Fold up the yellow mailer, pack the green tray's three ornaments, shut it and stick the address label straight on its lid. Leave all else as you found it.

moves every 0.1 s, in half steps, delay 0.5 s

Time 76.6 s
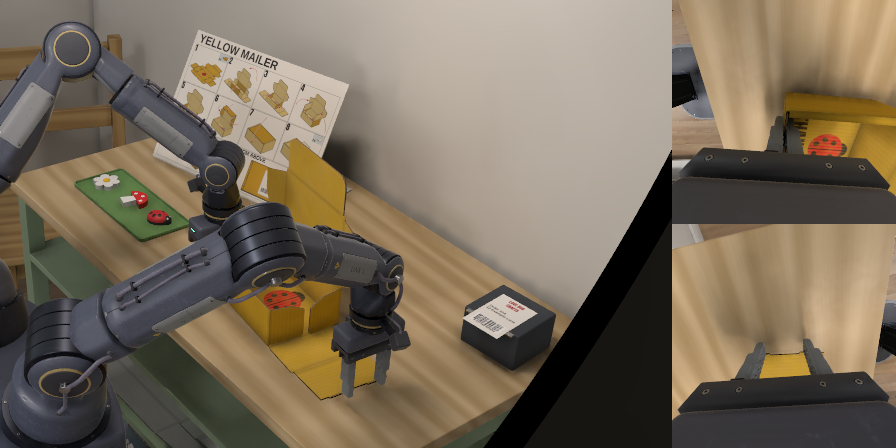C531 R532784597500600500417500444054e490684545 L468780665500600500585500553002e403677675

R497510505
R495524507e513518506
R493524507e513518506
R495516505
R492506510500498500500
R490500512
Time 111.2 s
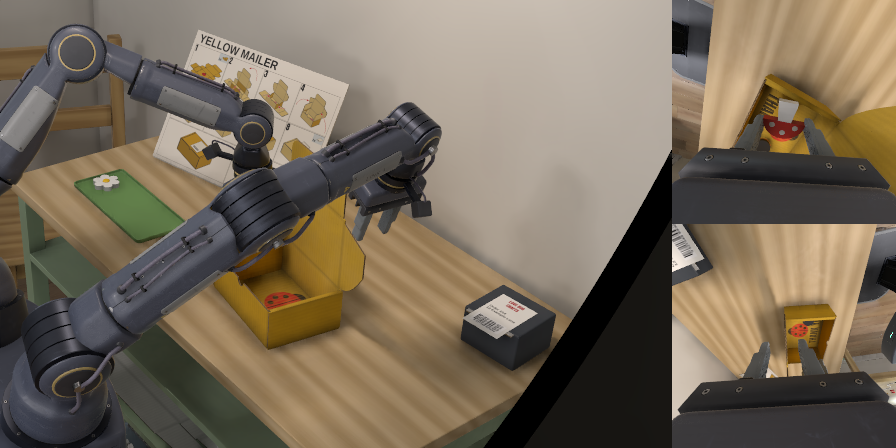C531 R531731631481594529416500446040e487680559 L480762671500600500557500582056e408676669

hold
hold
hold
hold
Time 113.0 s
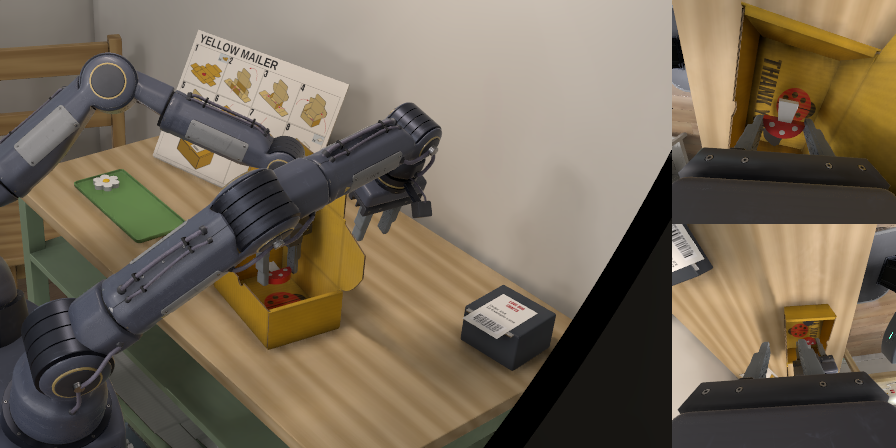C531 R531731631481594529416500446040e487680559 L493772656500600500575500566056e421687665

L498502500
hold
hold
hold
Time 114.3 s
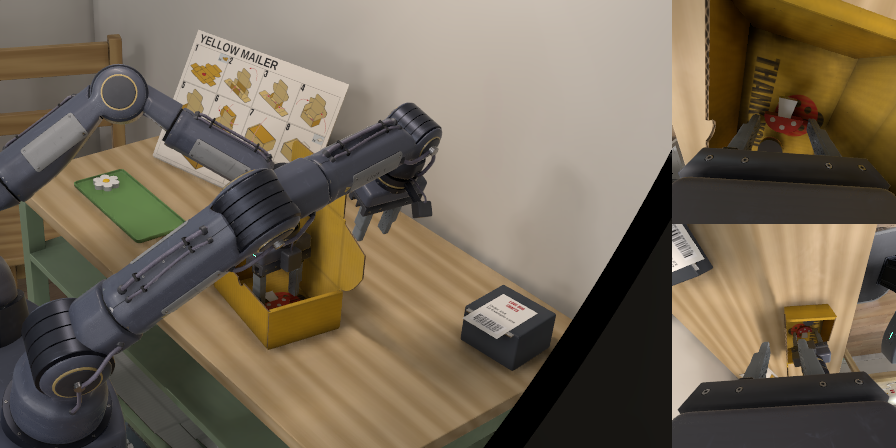C531 R531731631481594529416500446040e487680559 L493784656500600500576500565067e423691666

L424496580500508500500
L425502584500508500500
L425502584500508500500
L424504582500508500500
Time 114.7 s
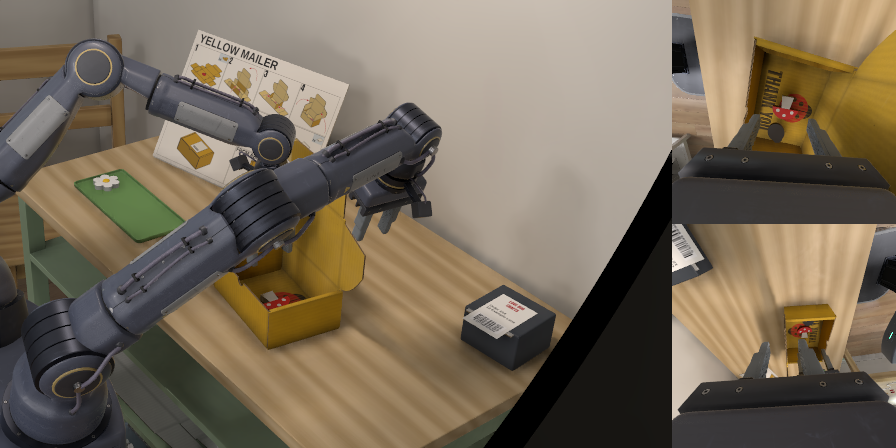C531 R531731631481594529416500446040e487680559 L488762661500600500576500565067e414680666

L424504582500508502500
L425502584500508502500
L426502582500508500500
L424504582500508500500
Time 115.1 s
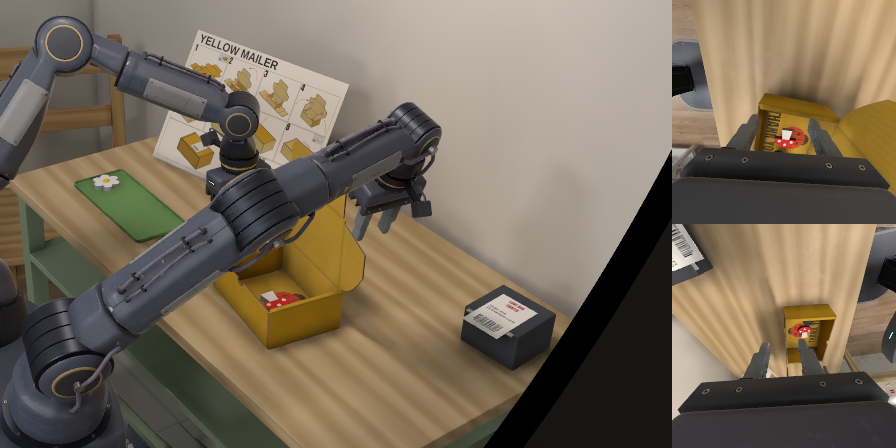C531 R531731631481594529416500446040e487680559 L472761678501600500580500560070e400674674

L424504582500508500500
L426502582502508500500
L426502582502508500500
L424502582500508500500
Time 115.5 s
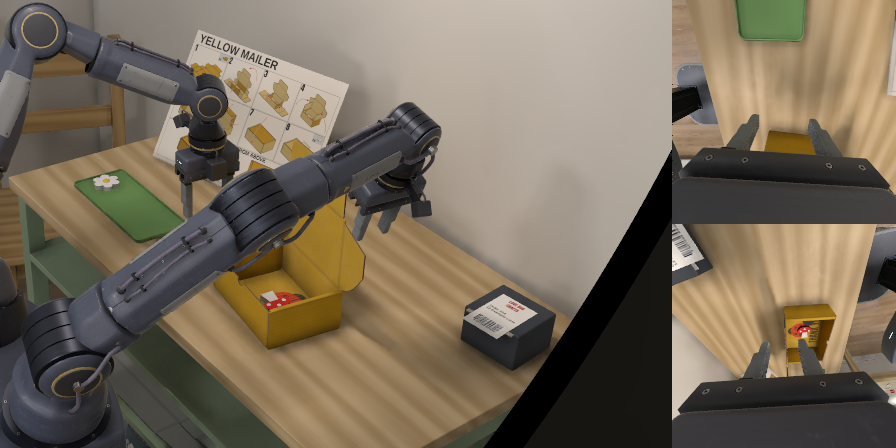C531 R531731631481594529416500446040e487680559 L456762696500600500583500555070e387672680

L425504584500508500500
L426504582500508500500
L426502582500508502500
L426502580502508500500
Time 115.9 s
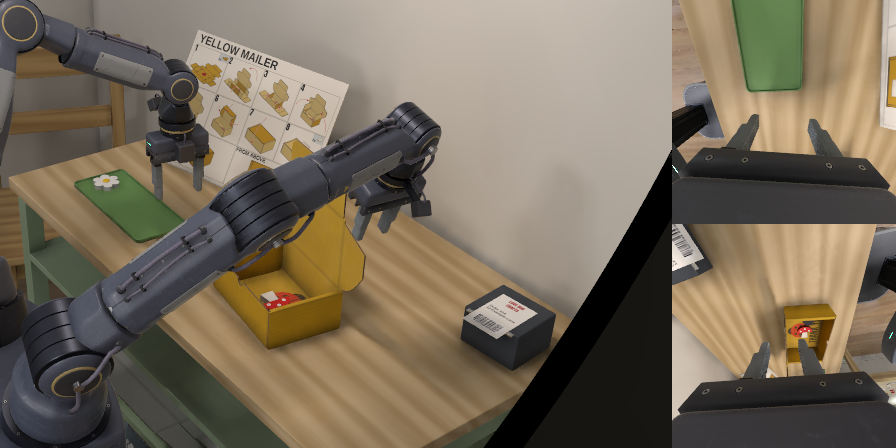C531 R531731631481594529416500446040e487680559 L440763714500600500587500550070e376671684

L424504582502508500500
L424504582500508500500
L426504582500508500500
L431508575502506500500
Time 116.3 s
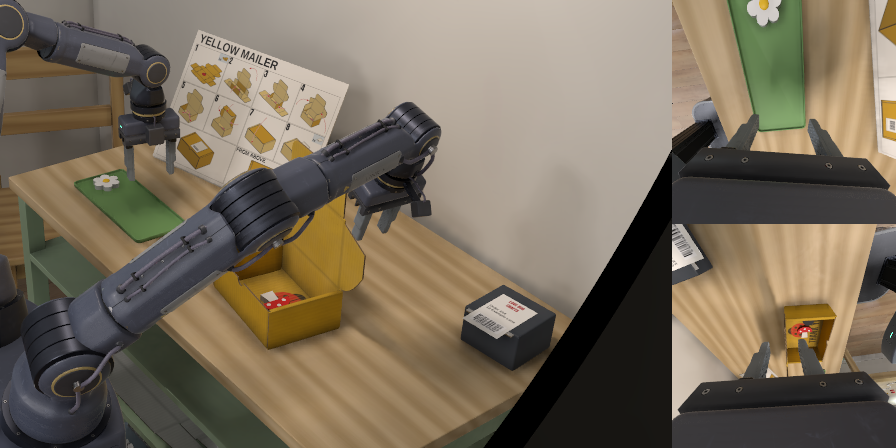C531 R531731631481594529416500446040e487680559 L424764731500600499589500545070e368673687

L439518565502506500500
L461536542
L483548518500502502500
L496532503
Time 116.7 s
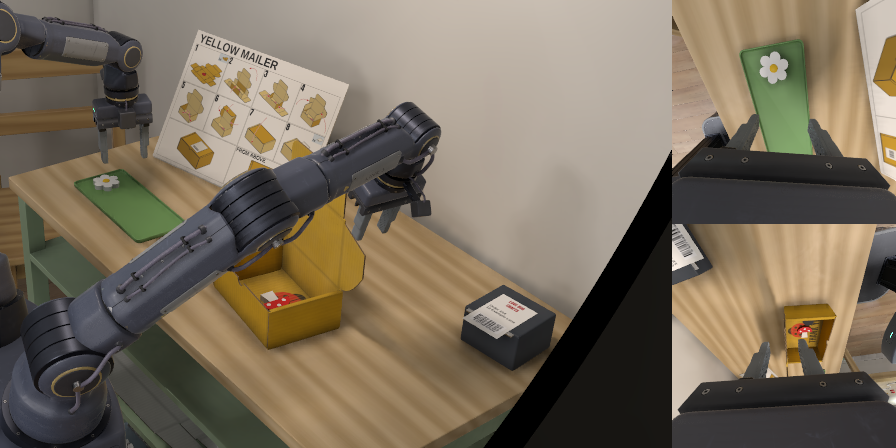C531 R531731631481594529416500446040e487680559 L408765749500600499592500539070e363677692

L500510498
hold
hold
hold
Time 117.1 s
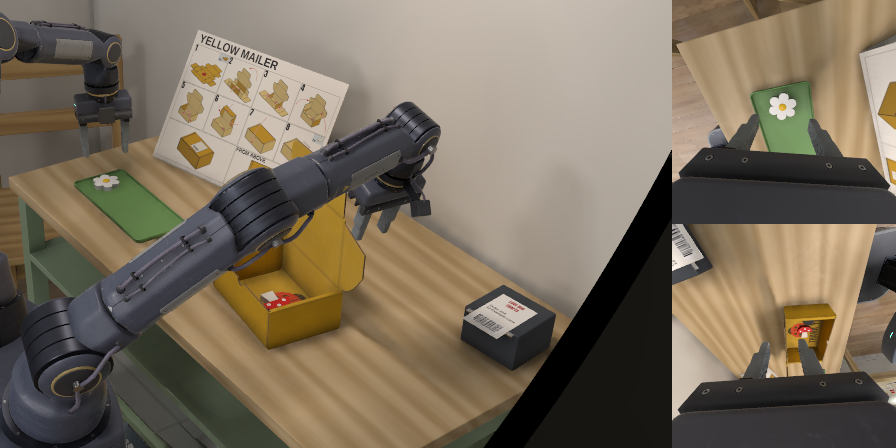C531 R531731632482594529416500446040e487680559 L398771761501600499593500536070e360683697

hold
L499498496
L501496496
hold
L500498498
hold
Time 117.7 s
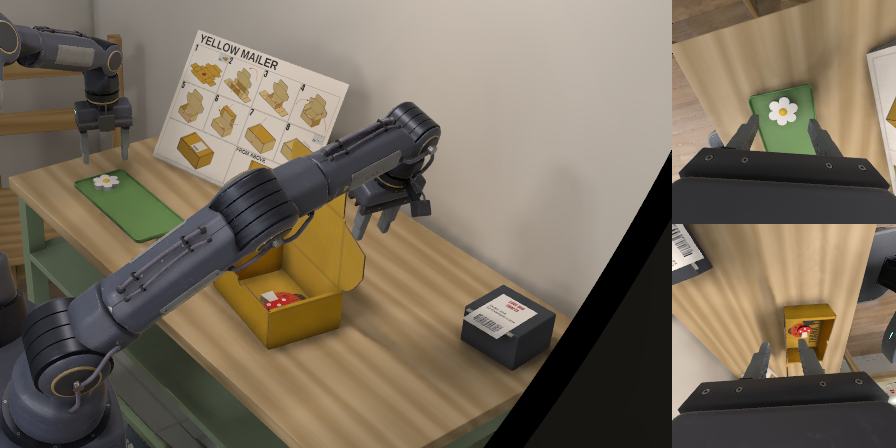C531 R531731632482594529416500446040e487680559 L398774761500600500593500536070e360685699

hold
L499534494500500500497
L498568492
L497572494
L498550498
L500522498
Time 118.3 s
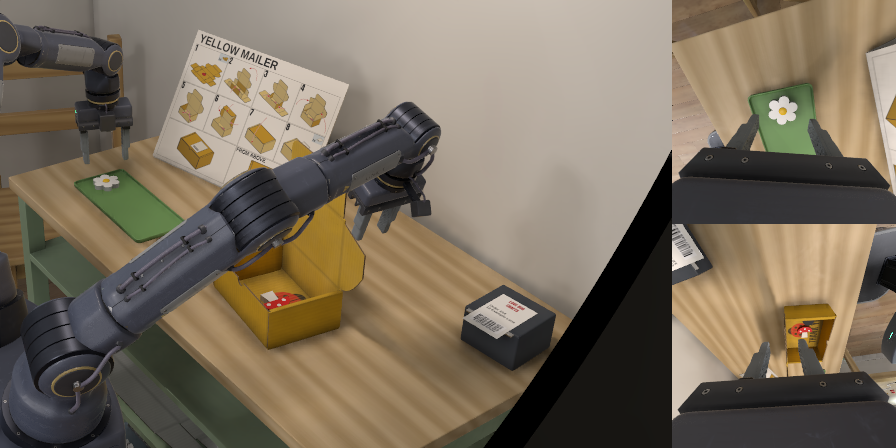C531 R531731632481594529416500446040e487680559 L398773761500600500593500536070e360685699

L500506498
L500498498
L500498498500500500460
L500498498500500500460
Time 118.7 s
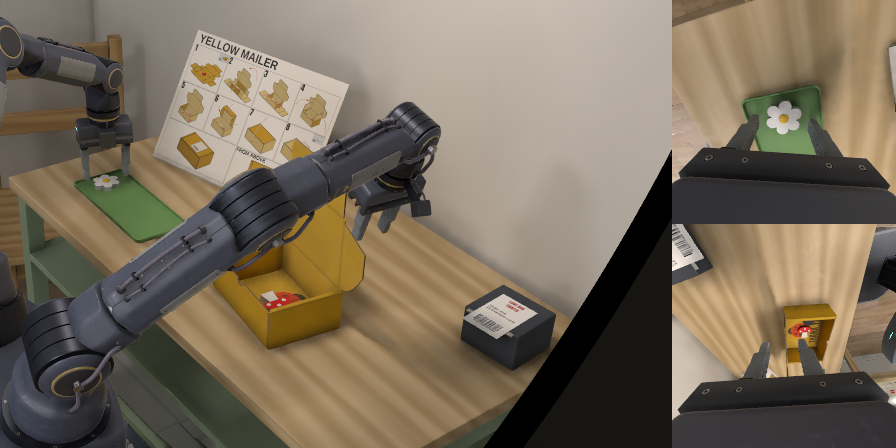C531 R531731632481594529416500446040e487680559 L398784760500600499593501536068e361689701

L500496498500500498460
L500496498500500498490
L500498498502500500490
L500498498502500500490
